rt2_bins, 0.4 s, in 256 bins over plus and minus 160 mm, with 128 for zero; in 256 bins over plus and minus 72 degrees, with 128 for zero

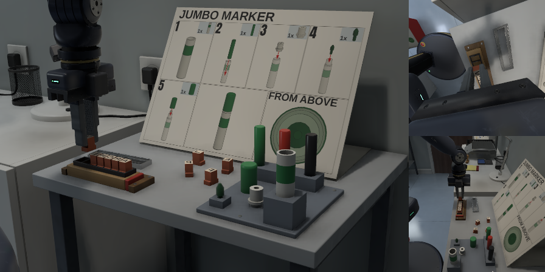R 374 262 72, 0 0 -100, 92 40 -1, 15. Base. Camera 58 -608 345, 51 81 -29, 84 -54 -2

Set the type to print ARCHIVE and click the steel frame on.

0 128 129 120 128 128 128 237 128 128 128
